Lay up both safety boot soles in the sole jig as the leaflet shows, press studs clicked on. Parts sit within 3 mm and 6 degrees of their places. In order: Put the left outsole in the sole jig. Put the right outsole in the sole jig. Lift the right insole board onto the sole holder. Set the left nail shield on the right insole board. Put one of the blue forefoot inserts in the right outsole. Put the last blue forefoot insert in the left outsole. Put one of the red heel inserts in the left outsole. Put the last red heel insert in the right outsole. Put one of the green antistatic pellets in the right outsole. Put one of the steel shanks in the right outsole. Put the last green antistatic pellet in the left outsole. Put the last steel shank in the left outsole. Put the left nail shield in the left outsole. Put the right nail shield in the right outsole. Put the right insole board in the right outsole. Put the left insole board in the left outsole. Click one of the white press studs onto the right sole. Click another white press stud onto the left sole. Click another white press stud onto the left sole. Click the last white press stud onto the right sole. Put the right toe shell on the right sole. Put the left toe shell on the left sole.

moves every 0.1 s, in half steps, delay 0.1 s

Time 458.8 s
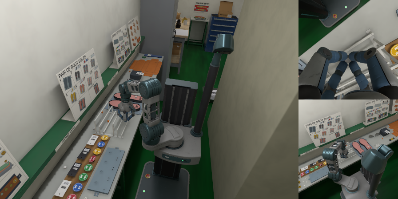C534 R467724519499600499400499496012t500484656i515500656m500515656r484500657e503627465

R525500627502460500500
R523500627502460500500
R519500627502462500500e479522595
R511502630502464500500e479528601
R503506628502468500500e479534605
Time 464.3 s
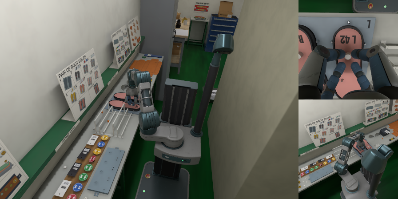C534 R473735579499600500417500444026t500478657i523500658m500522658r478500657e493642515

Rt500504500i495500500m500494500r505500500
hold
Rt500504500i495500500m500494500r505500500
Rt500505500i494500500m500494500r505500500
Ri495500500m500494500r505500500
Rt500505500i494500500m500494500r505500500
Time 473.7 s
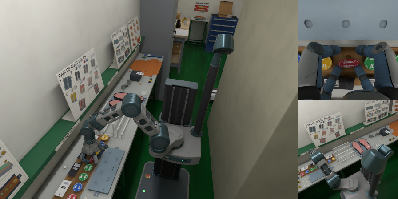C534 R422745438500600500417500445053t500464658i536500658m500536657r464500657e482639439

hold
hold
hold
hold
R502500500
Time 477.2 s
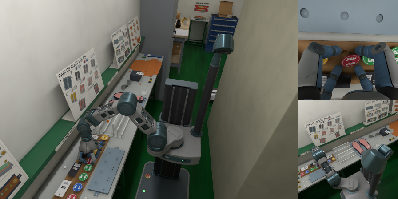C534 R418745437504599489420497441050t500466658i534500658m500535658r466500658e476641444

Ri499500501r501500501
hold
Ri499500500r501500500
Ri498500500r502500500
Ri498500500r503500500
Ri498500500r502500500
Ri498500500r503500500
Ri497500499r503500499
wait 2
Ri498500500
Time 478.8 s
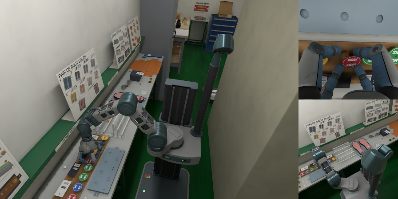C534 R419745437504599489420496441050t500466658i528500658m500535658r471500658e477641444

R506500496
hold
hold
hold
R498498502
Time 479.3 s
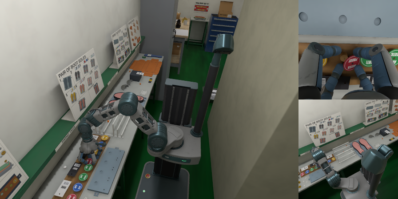C534 R420745436504599489420496441050t500466658i528500658m500535658r472500658e477641444

R498496504
R500492504
R500488502
R500484500
R498482500
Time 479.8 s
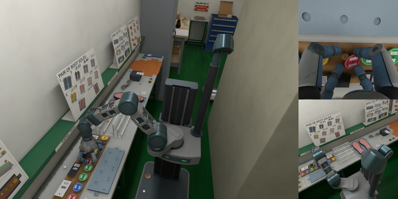C534 R420742437504599489420496441050t500466658i528500658m500535658r472500658e478640444

R496488498512496505500
R494496498522492509500
R498500496518494507500
hold
hold
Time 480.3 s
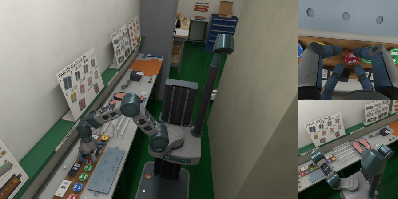C534 R419741437500600499422499438050t500466658i528500658m500535658r472500658e481639439

hold
hold
hold
Rt500488500i506500500m500512500r494500500
Rt500472502m500519503
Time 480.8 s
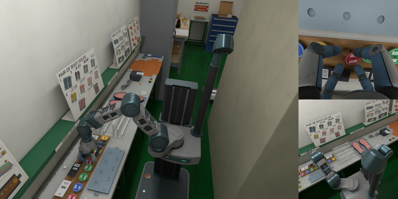C534 R419741437500600500422500438055t500463658i529500658m500537658r471500658e481639439

Rt500465502m500519503
Rt500465499m500519501
Rt500465494m500520500r499500500
Rt500466489m500520499
Rt500468486m500520498
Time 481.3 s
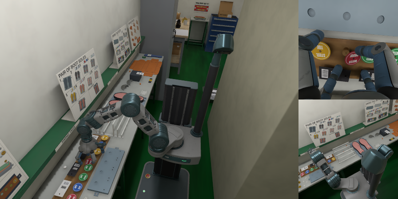C534 R419741437500600500422500438142t500407654i534500658m500567660r466500658e481639439

Rt500476487m500520496
Rt500483490m500519495
Rt500488492m500519494
Rt500490493m500519493
Rm500518491
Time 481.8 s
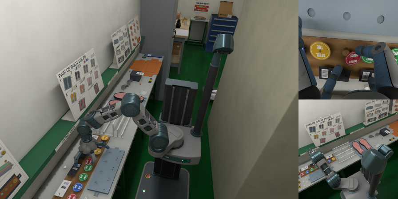C534 R419741437500600500422500438161t500378639i534500658m500596653r466500658e481639439

Rm500516491
Rm500513493
hold
Rm500506497
Rm500506497
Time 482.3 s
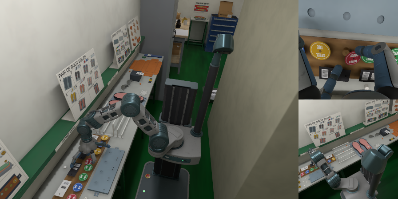C534 R419741437500600500422500438161t500374636i534500658m500614644r466500658e481639439

Rm500506497
Rm500506496
Rm500507495
Rm500506495
hold
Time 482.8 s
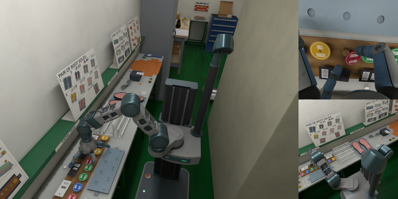C534 R419741437500600500422500438161t500374636i534500658m500625637r466500658e481639439

hold
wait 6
R500506498
R502514498
R502518498
R502518498
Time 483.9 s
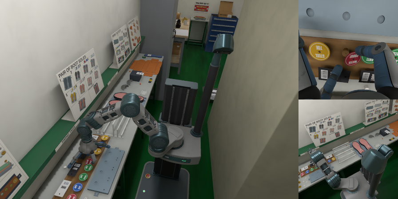C534 R419743437500600500422500438161t500374636i534500658m500626636r466500658e480640439

R500514500
R500510500500498500500
R496506500500492500500
R494502498500486500500
R494500496500482500500
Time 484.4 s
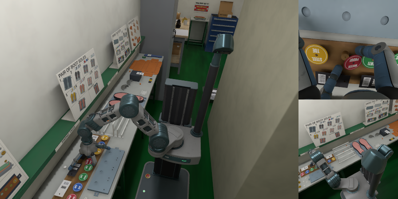C534 R418746437500600500424500435161t500374636i534500658m500626636r466500658e478641439

R496500496500480500500
R496500496500480500500
R496500496500480500500
R496500496500482500500
R498498496500484500500
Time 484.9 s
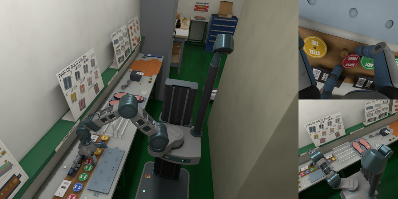C534 R417746436500600500437500422161t500374636i534500658m500626636r466500658e477641439

R498498496500486500500
R498500498500488500500
hold
R500500500
hold
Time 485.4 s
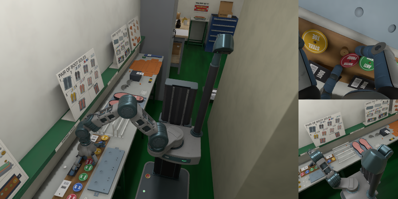C534 R417746435500600500445500417161t500374636i534500658m500626636r466500658e477641439

hold
hold
Ri496500500r504500500
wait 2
R500500500500498500500
Ri498500499r503500499
Ri497500499r504500499
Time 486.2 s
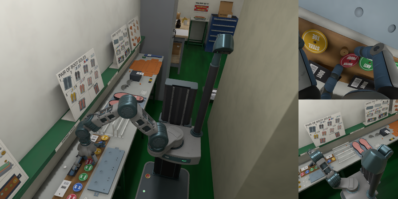C534 R417746435500600500445500416161t500374636i532500658m500626636r468500658e477641439

Ri496500498r505500499
Ri495500498
Ri495500497r506500498
Ri494500498
hold
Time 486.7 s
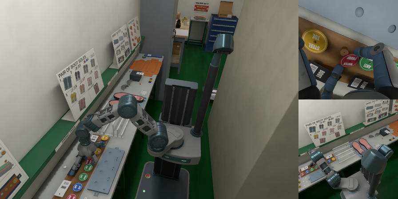C534 R417746435500600500445500416161t500374636i531500657m500626636r469500658e477641439

hold
R500498500
R500496500
R500494500
R502494500
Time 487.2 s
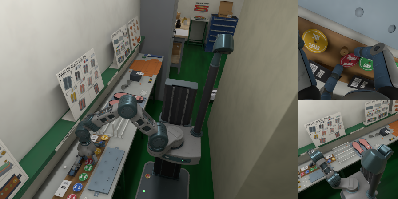C534 R417745435500600500445500416161t500374636i531500657m500626636r469500658e477641439

R506494506
R513492511500502502500
R515490513496506504500
R517490511494510506500
R514492509492512506500
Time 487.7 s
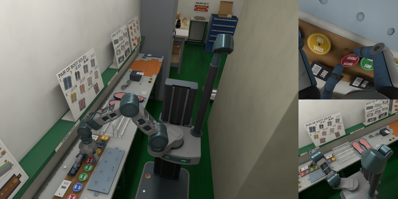C534 R419743437498600498443497418161t500374636i531500657m500626636r469500658e481638440

R514494509492514506500
R512496509494512506500
R510500507496510504500
R506500504496506502500
R504500502
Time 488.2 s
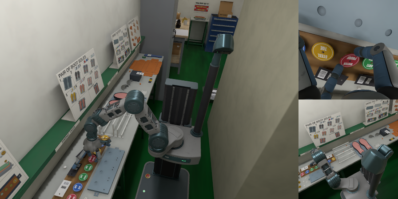C534 R422742439492600494435490425161t500374636i531500657m500626636r469500658e486635442

R502498504498502502500
hold
R500500500500500500500
hold
hold
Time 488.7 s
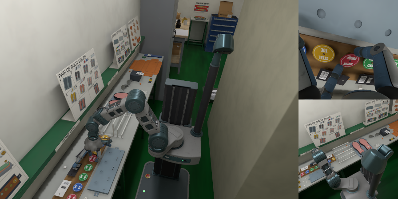C534 R422742439492599493434489425161t500374636i531500657m500626636r469500658e486635442

R502502500
R502506500
R500508500
R500506500
hold
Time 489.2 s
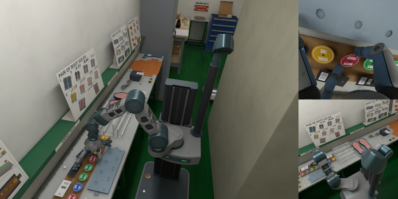C534 R422743439492599493434489425161t500374636i531500657m500626636r469500658e486636442

hold
hold
Ri510500500r490500500
hold
Ri509500499r490500499
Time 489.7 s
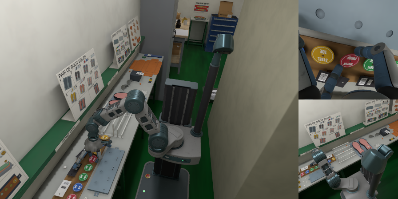C534 R423744439492599493434489425161t500374636i537500657m500626636r463500658e486636442

Ri504500500r496500500
Ri500500501r499500500
Ri499500501r502500500
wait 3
R500494500
R500484500
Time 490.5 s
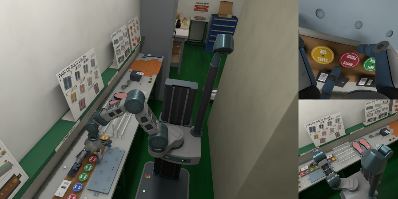C534 R423743439492599493434489425161t500374636i539500658m500626636r461500657e486635442

R500470500
R500462500
R500466500
R500474500
R500486500
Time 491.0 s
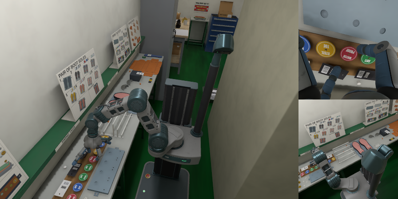C534 R423735439492599493434489425161t500374636i539500658m500626636r461500657e490633442

R500494500
hold
hold
hold
R494498496500502502500t500538521i495500500m500455522r505500500
R488496493500504504500t500544522
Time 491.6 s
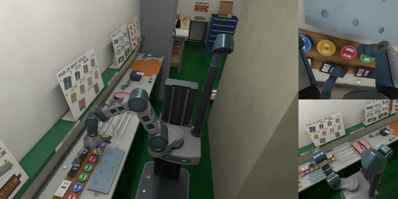C534 R422735439491599493434489426161t500382642i538500658m500619642r462500657e490633442

R481494487502506506500i495500500
R477492483502506508500t500520503i495500500m500479504r505500500
R475492481503506510500t500513500i496500500m500486501
R475492483503506510500t500512500i497500500m500488500
R475492483503508510500t500512500m500488500
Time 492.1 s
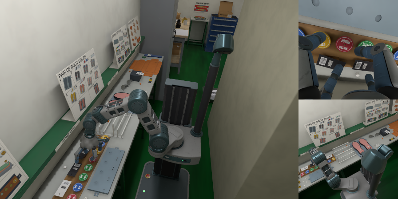C534 R416733435484599495431485429128t500427657i531500658m500574658r469500657e490634440

R475492485502508508500t500513500m500488500
R475494485502508508500t500512500m500488500
R473494483502506508500t500512500m500488500
R473494483503506510500t500512500m500488500
R473496485503506510500t500512500m500488500
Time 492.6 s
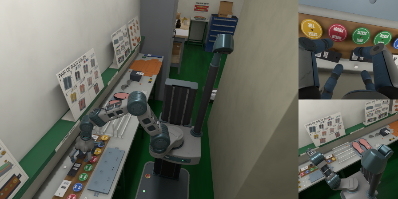C534 R409731431477597499428482433091t500446657i531500658m500557658r469500657e488635437

R473498487502506508500t500512500m500488500
R471500487502506508500t500512500m500488500
R471500489502506508500t500512500m500488500
R471500489500506508500t500512500m500487500
R469500490500506508500t500505500m500488500
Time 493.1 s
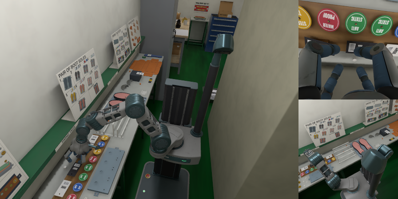C534 R401731428470595502426478437055t500465658i531500658m500539658r469500657e486637434

R471502489502506506500t500504500m500494500
R471502489502506508500t500501500i498500500r501500500
R472502491502506508500t500505499i493500498m500495498r507500498
R471502489502506508500t500501500i501500500m500498500r501500500
R470502492502506508500i502500500r499500500
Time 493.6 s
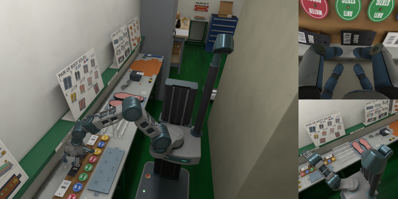C534 R394731426465593505424474441041t500471657i527500657m500530657r473500656e481640431

R471502489500504508500r497500501
R474502491500504506500
R478500493500504506500
R486502495502504504500
R492500496
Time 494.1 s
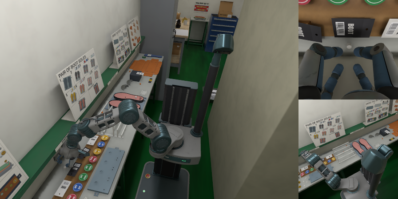C534 R387732424460591508423471444042t500470657i530500657m500531658r470500657e478643429

R498500498
hold
hold
R490520503
R478540503
R474548503
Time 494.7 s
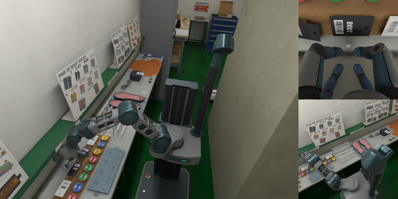C534 R386734424460591508423471444042t500470657i530500657m500531658r470500657e475646429

R478544501
R482532503
R484524505
R490512503
hold
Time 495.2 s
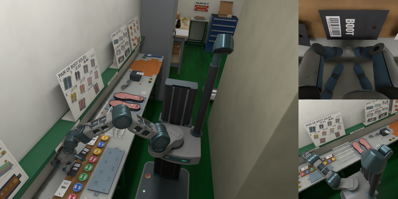C534 R380744425460591508422471444042t500470657i530500657m500531658r470500657e469651429

hold
hold
hold
R500504500
R500508500
R498510500
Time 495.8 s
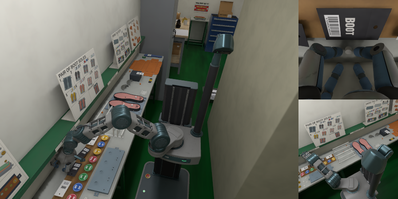C534 R380744425460591508423471444042t500470657i530500657m500531658r470500657e469651429

R498512500
R498508500
R500500500
hold
hold
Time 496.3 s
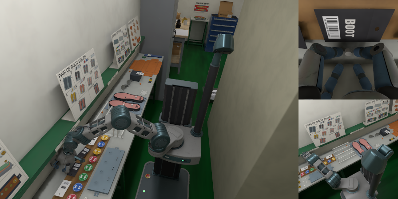C534 R380745425460591508423471444042t500470657i530500657m500531658r470500657e469652429

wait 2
Rt500499501
Rt500506500i494500500m500492499r507500500
Rt500512500i489500500m500487500r512500500
Ri489500500
Rt500502499i497500499m500497499r503500499
Rt500502498i495500497m500497497r504500497
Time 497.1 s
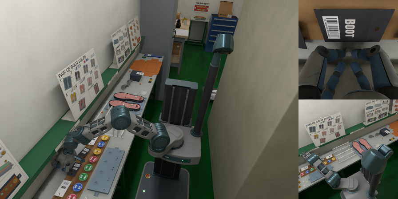C534 R380745425460591508423471444021t500480658i523500658m500520658r480500657e469652429

hold
Rt500505499i493500498m500495499r505500499
R500500500i495500499
R500502500m500497500r502500500
Ri495500498
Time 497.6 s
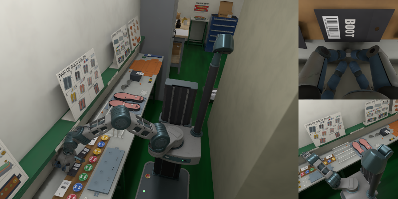C534 R380745425460591508423471444017t500480657i521500657m500515655r485500655e469652429

Ri494500498
R500502500
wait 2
R506492500
R512480499
R518466497
R520460495
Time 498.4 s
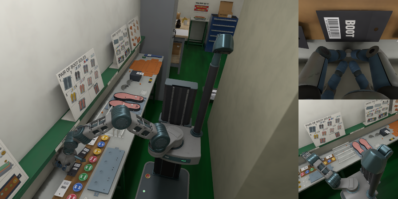C534 R382743425460591508423471444016t500480657i521500657m500515655r485500655e471649429

R516466497
R510478499
R506490500
hold
hold
